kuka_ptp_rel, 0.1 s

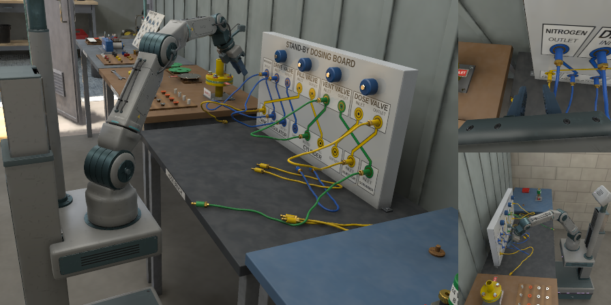R joints -34 32 3 56 -21 61 33, 668 349 251, 59 6 -81, 12 -99 1, 28. Torso joints 331. Base. Camera -189 -1175 604, 44 82 -37, 89 -46 4

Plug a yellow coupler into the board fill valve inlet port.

PTP_REL {A1 0.03, A2 2.12, A3 1.31, A4 -1.22, A5 0.79, A6 0.10, A7 -2.54}
